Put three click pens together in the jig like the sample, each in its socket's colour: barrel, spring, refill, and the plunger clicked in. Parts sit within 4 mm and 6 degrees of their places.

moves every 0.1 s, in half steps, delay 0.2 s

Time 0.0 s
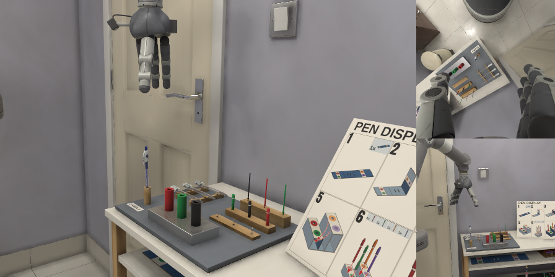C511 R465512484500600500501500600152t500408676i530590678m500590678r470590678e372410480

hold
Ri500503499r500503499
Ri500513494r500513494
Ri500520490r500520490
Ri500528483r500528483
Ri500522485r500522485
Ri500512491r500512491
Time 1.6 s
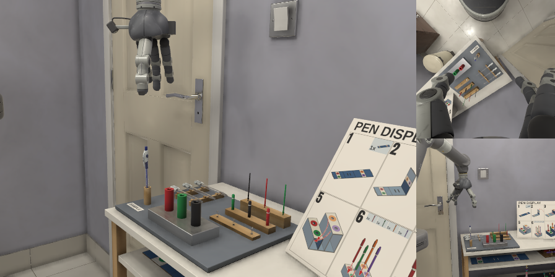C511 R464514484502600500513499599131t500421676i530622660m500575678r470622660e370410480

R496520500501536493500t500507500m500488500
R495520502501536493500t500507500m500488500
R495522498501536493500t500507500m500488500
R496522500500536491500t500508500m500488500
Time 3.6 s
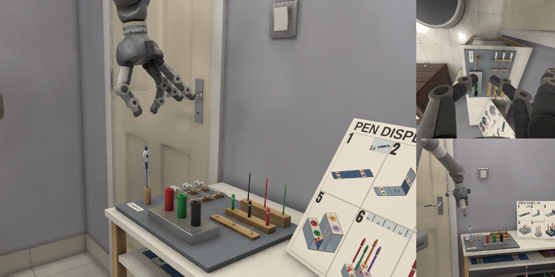C511 R465526483516599495577491563022t500473676i530622660m500519678r470622660e370408485

Rt500503501m500504501 B547500500
Rt500502501 B539500500
Rt500503499i500503497m500495498r500503497 B525500500
Rt500501500m500501500 B510500500
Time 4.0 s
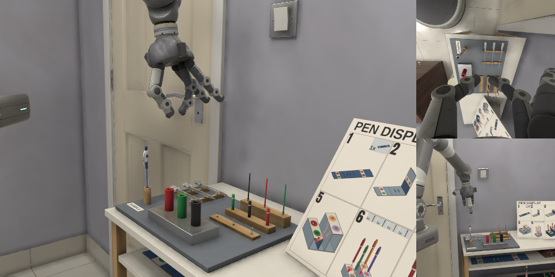C511 R485527483515599495578492563018t500477676i530621660m500518678r470621660e390408485

Rt500504499m500495498
Rt500509497i500499500m500488495r500499500
Rt500512496i500496503m500482493r500496503
Rt500498501i500503497m500507503r500503497
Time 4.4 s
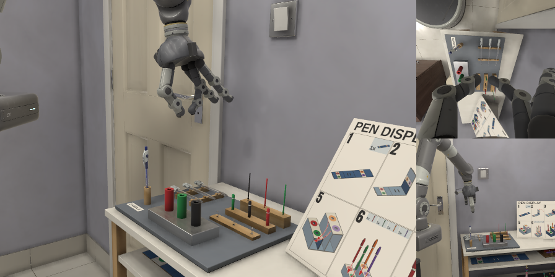C511 R487527483515599495577491563008t500481674i530619662m500512675r470619662e392408485

Ri500511491r500511491
hold
Ri500509492r500509492
Ri500504496r500504496
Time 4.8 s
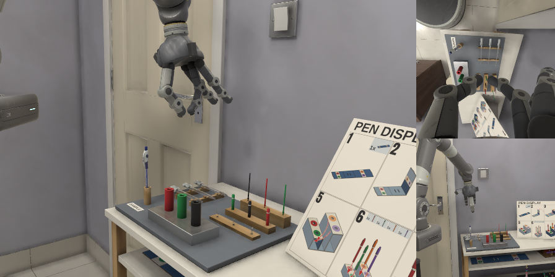C511 R487527483515599495577492563014t500480675i530622660m500517678r470622660e392408485

Ri500502498r500502498
R500504500
R500518500i500503497r500503497
R497536499
R497558499
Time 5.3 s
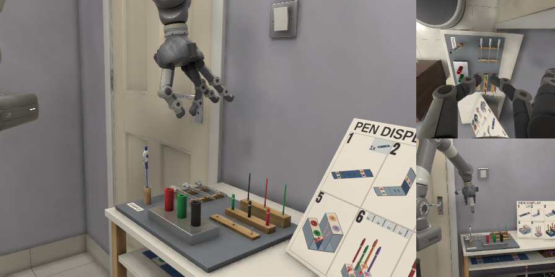C511 R487528483515599495577492563016t500479675i530623659m500519678r470623659e393408485

R497578499
R497590499
R497592497
R495592498
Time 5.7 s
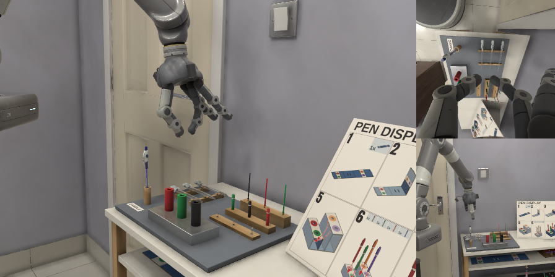C511 R487544483515599495578492563016t500479675i530622659m500519678r470622659e401412485

R495592498
R497588499
R497576499
R498556501
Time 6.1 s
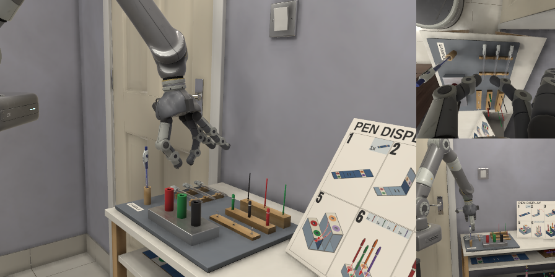C511 R486565483515599495578492562016t500479675i530622659m500519678r470622659e413420485

R500536500
R500516500
R500504500
hold
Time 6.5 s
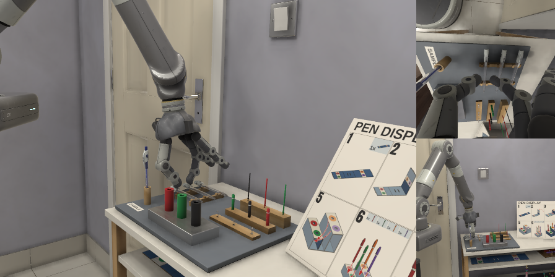C511 R486574483515599495578492563016t500479675i530622659m500519678r470622659e418425486

hold
hold
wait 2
R503512497
R506524493499502498500
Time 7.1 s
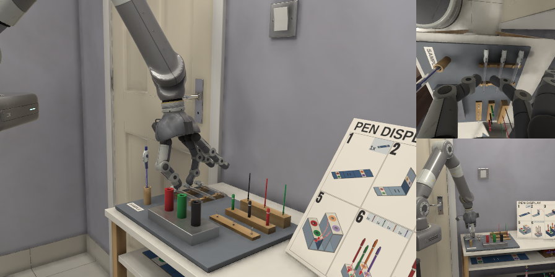C511 R486574483515599495577492563016t500479675i530622659m500519678r470622659e418425486

R506528493
R505524496
R503522497
R503520497
